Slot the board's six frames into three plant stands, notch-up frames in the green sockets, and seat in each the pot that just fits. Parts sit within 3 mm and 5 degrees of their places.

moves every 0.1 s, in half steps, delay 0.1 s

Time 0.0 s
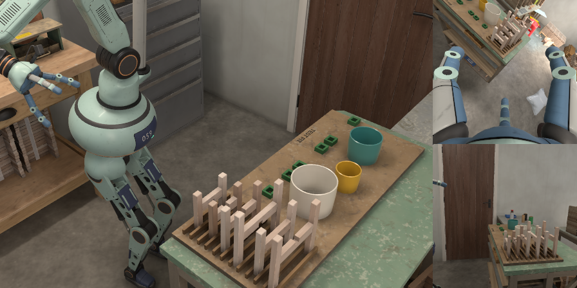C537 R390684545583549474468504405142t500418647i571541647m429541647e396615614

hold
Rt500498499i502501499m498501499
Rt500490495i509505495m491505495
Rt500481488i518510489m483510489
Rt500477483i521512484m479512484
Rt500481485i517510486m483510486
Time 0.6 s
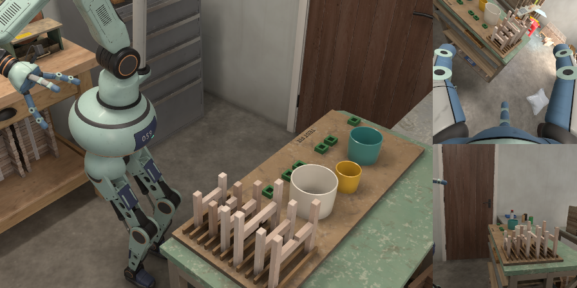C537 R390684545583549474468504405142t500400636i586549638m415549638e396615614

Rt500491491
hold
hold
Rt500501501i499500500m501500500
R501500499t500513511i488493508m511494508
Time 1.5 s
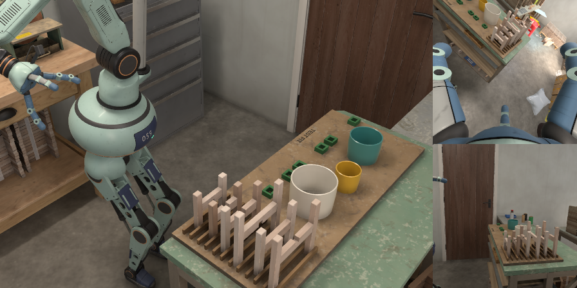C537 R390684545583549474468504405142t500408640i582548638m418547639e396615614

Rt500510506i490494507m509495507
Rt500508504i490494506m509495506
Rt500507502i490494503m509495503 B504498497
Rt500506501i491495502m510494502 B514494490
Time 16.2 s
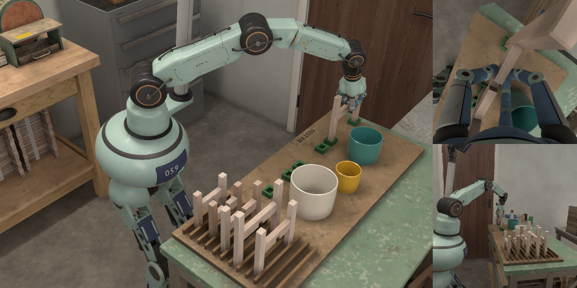C537 R622747636519595525576502435013t500477646i507507643m493507644e528662606

Rt500492500i512506502m488506502
Rt500493500i513506503m486506503
Rt500499500i512504502m488505502
Rt500503500i507502501m493502501
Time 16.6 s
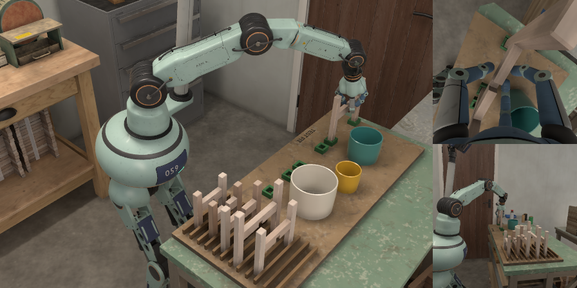C537 R622747636518595525576502435035t500470646i519512646m480512646e528662606

Ri504501501
R500496500
R499478499
R497456497
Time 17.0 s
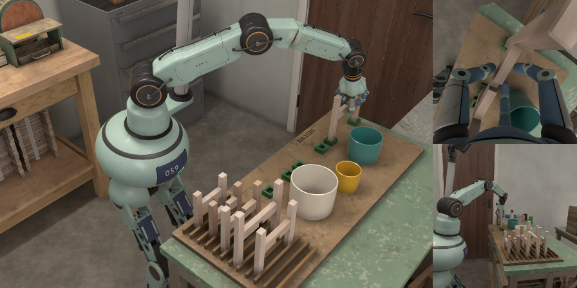C537 R622745636519595525576502435037t500473646i523513647m477513646e528661606

R489428488
R480410475
R462416451501500499500
R446430430
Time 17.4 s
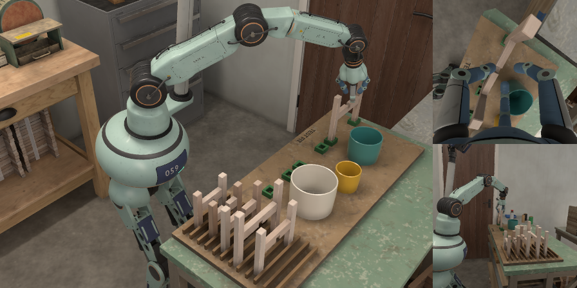C537 R618728630519595525576502435037t500473646i523513647m477513646e521650602

R433450415
R429468408500498500500
R427484405
R427494405500500500500
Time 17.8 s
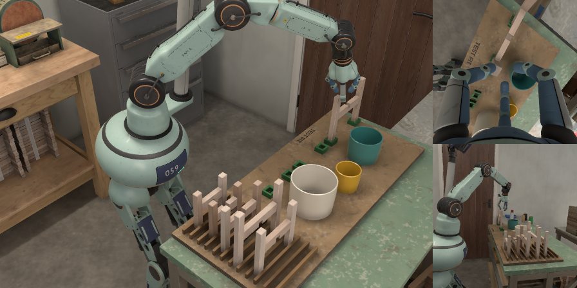C537 R601720608520594526577501436037t500473646i523513647m477513646e507634592

R427500405
R427504405500500500500
R427504405
R425502403500500500500
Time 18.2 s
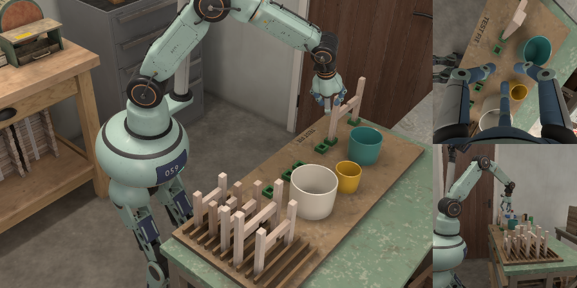C537 R587720589522594527576501435037t500473646i523513647m477513646e495625584

R428502403
R427504405500500500500
R425504403
R427504405500500500500
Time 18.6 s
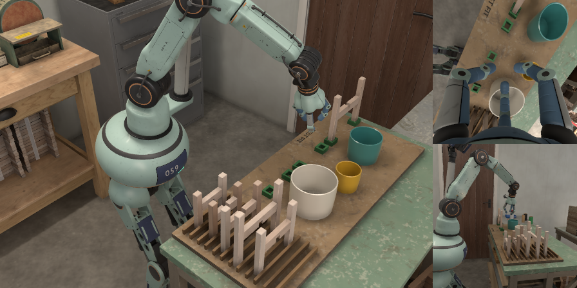C537 R571721568523594527576500435037t500473646i523513647m477513646e485621578

R428504403
R427504402500500500500
R427504405
R427502405500502500500
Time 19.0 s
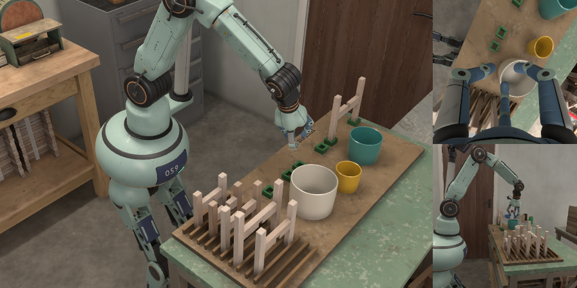C537 R555722546524593528576500435037t500473646i523513647m477513646e478619573

R427502405
R425504403500500500500
R427504402
R428504403500500500500
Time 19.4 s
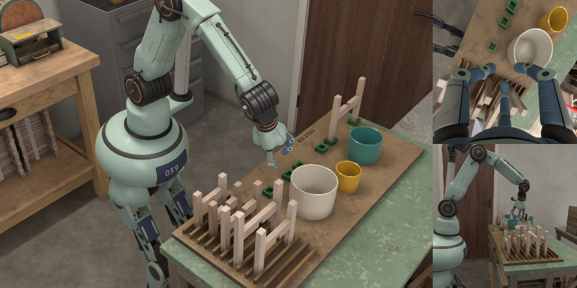C537 R539722525525593528576499435037t500473646i523513647m477513646e474620565

R432504408
R434506414
R448514432
R465524454
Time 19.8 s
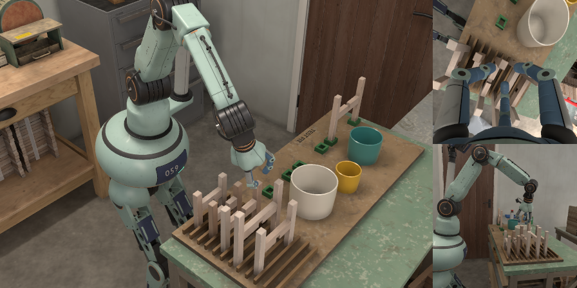C537 R525724507525592529576500435037t500473646i523513647m477513646e472624556

R483530478
R495532494
R500526500
R500516500
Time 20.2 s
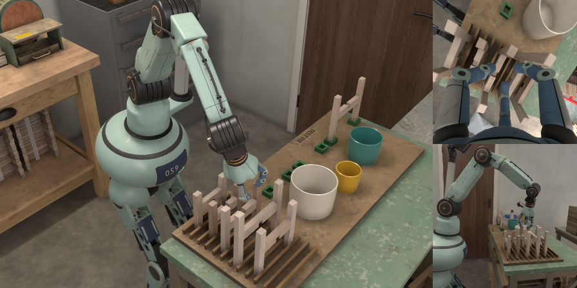C537 R522730504525593528576500435037t500473646i523513647m477513646e473626552

R500506500
hold
hold
R501516499
R503532497501502499500
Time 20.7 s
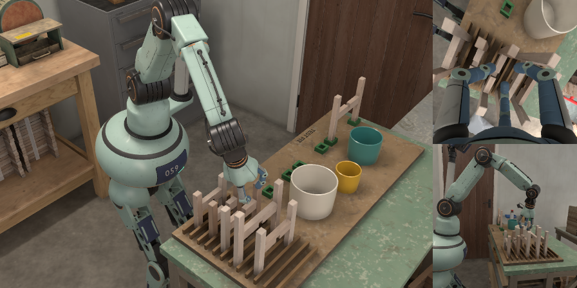C537 R522731504525593528576499435037t500473646i523513647m477513646e473627552

R503550497
R500562500
R500562500
R500554500t500504500i497498500m503498500
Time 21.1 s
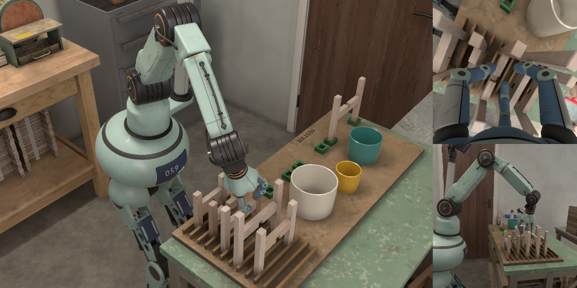C537 R523743504525592529575500434037t500473646i523513647m477513646e476631546

R500538500t500505498i493496497m506497498
R500526500t500503500i497498500m503499500
R500514500t500505498i493496497m506496497
Rt500498501i502501501m498501501
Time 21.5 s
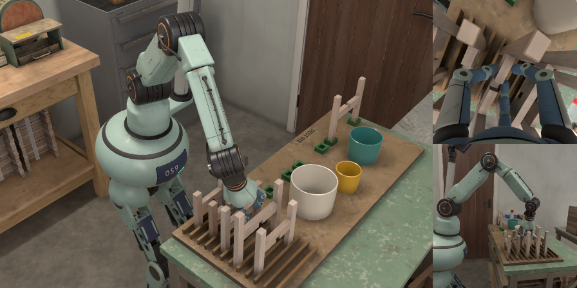C537 R523751504525592529575500434028t500477646i518511646m481511645e477634544

Rt500504499i495497498m505497498
Rt500505499i494496498m506496498
Rt500512495i485491493m515491493
Rt500518491i479488487m521488487
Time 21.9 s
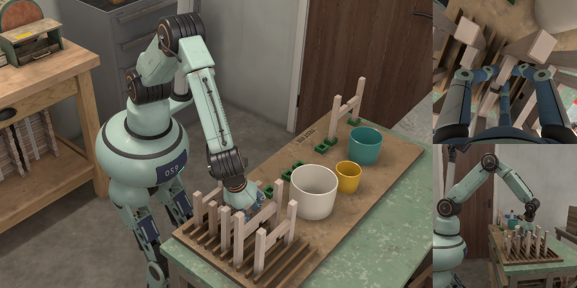C537 R523751504525592528575500434020t500480645i514509644m486509644e477634544

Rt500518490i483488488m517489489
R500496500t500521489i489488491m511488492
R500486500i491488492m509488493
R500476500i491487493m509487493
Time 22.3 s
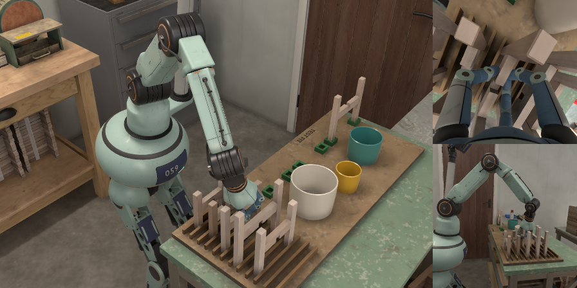C537 R523750504525592529575500434010t500481645i506507641m494507641e477634544

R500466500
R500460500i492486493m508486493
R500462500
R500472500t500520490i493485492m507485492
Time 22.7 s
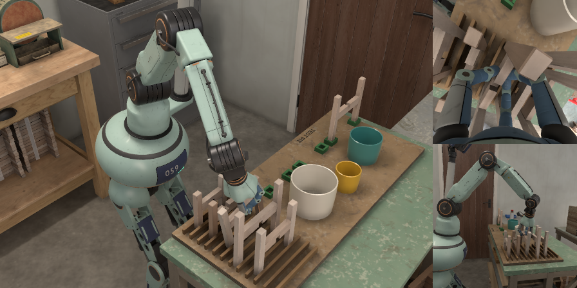C537 R523743504525592528575500434009t500481645i506507642m494507642e475630548

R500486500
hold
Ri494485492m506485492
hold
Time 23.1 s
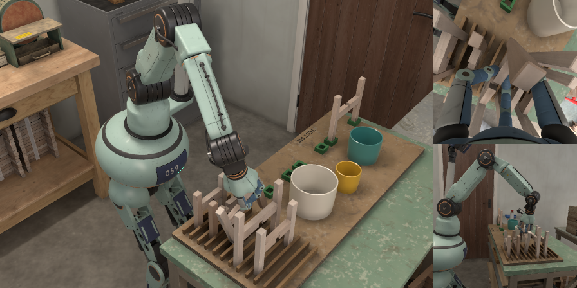C537 R523740504525592528575500434009t500480645i506507642m494506642e475630548

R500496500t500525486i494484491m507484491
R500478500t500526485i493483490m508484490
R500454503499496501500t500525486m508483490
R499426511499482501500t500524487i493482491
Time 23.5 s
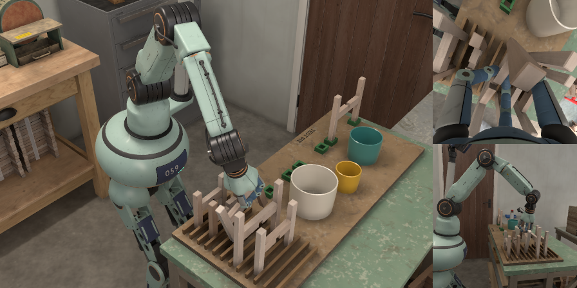C537 R523735504525593528576500435009t500480645i506507642m494506642e474628550

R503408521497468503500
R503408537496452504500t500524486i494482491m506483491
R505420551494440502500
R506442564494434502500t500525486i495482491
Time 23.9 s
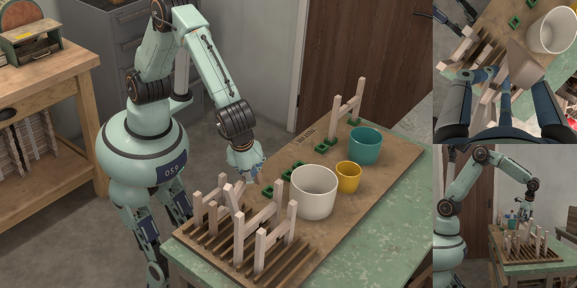C537 R523717511513594531593499464009t500480645i506506642m494506642e472622560

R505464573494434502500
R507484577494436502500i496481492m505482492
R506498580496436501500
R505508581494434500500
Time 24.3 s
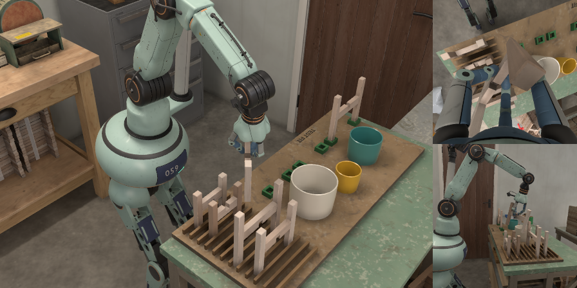C537 R524712528497596529599500513009t500480645i506506642m494506642e472618570

R506514580493436498500i497481492m503482492
R509518580493436498500
R516520579495436497500
R524520575496436496500
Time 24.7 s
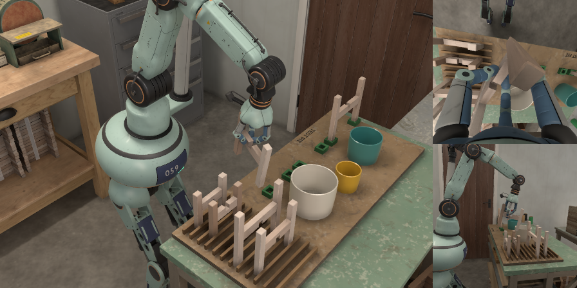C537 R526716546486597519581500558009t500480645i506506642m494506642e470615578

R530522573496436496500
R535522570496436496500
R540522566496436496500
R546522561498436494500
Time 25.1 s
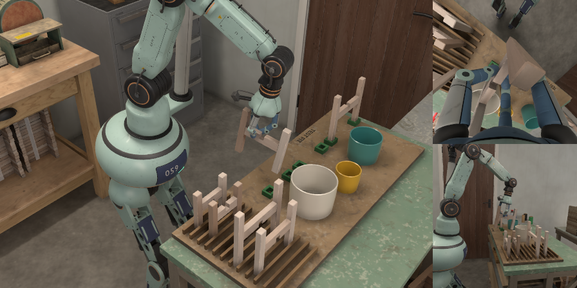C537 R533721561483598508544501590009t500480645i506506642m494506642e473615582

R552522558499436493500
R556522554501436492500t500526485i498482493
R559522549501436492500
R562520546501436492500
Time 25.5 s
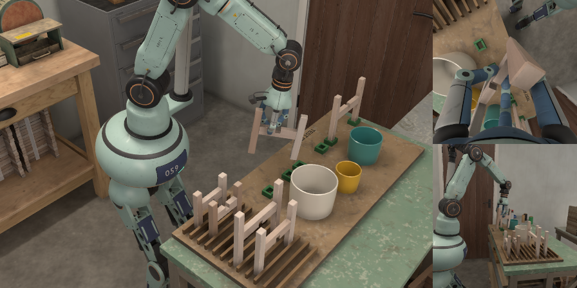C537 R545726573486599499495501600009t500480645i506506642m494506642e481617585

R565520544501436492500
R568520541501436492500
R570520537503438492500
R578522537505436493500
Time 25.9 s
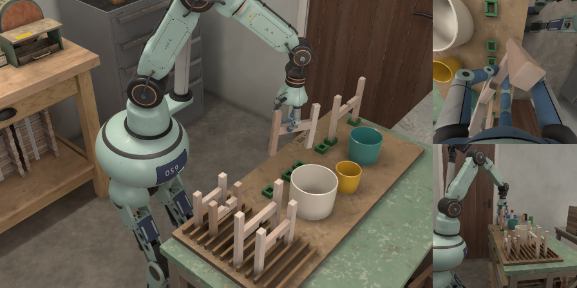C537 R560731582493600495449501586009t500480645i506506642m494506642e490622588

R581526535505442493500
R571530528503458495500
R551534522502476496500
R529536512
